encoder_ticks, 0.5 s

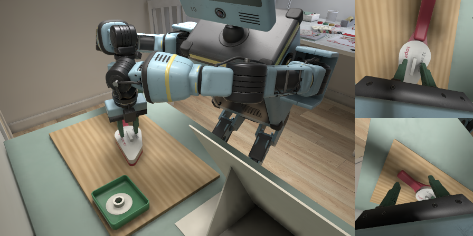R joints 130 56 -72 124 -80 99 -144, 444 -228 97, 12 9 -99, -55 83 0, 74. L joints 141 -8 -100 59 117 -82 128, 542 -121 58, -8 -15 -99, -90 44 0, 34. Torso joints 266. Base. Camera 945 429 544, -63 -54 -55, -65 76 -1
3532,2687,1229,3463,1138,3179,412,74,3653,1960,914,2720,3378,1117,3509,34,266,0,0,2048

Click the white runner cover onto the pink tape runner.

3531,2687,1228,3464,1136,3178,412,74,3716,2009,968,2757,3435,1070,3518,34,267,0,0,2048
